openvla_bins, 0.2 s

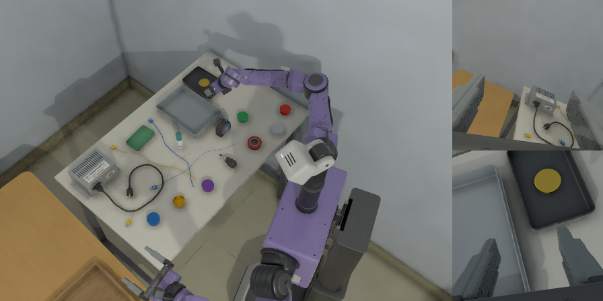R -54 -274 2068, -38 10 92, 75 -55 37, 66. L -251 330 1338, -79 -46 40, 58 -78 23, 94. Base. Camera 1669, -1 -56 -83

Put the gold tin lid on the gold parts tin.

130 111 155 128 134 138 179 128 128 128 128 128 128 255 128 128 128
